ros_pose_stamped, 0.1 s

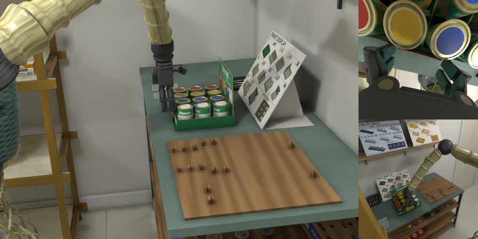R 792 70 908, 1 -1 -100, -53 -85 0, 102. Base. Camera -255 -1405 1574, 55 74 -37, 79 -61 -5
pose: {position: {x: 0.7922, y: 0.0703, z: 0.9079}, orientation: {x: 0.961, y: -0.277, z: 0.008, w: 0.005}}
gripper: {position: 0.1019}
base: {forward: 0.0000, left: 0.0000, turn_left: 0.000}

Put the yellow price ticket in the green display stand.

pose: {position: {x: 0.7923, y: 0.0694, z: 0.9455}, orientation: {x: 0.961, y: -0.277, z: 0.008, w: 0.004}}
gripper: {position: 0.1025}
